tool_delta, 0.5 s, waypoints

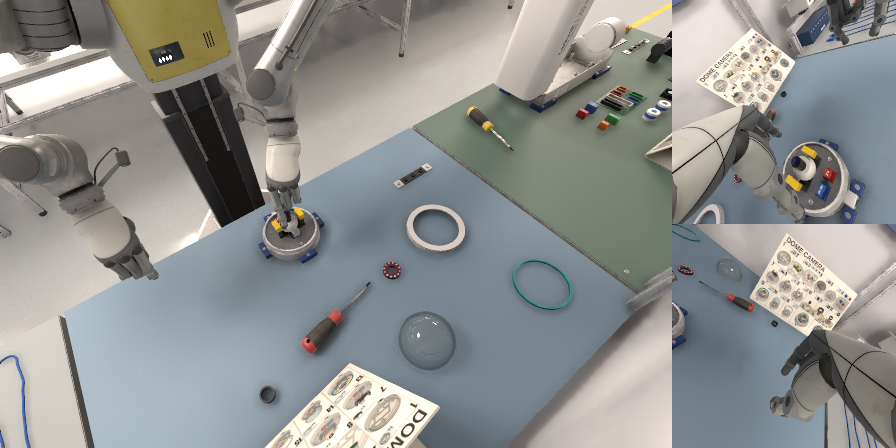R -388 561 322, 0 100 0, 59 0 -81, 22, tips 14 24 134, 16 77 135, 7 47 80, -11 43 71. L -138 575 481, 0 100 0, -6 0 100, 72, tips 9 10 133, 16 -110 135, 6 -47 81, -11 -43 71. Base. Camera 705, -3 81 59, 100 4 0

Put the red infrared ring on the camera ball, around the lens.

R500500500500500501501t500500500i500500500m500500500r500500500 L423468526500500470473t504480498i500518498m500500500r500500500 B501500500
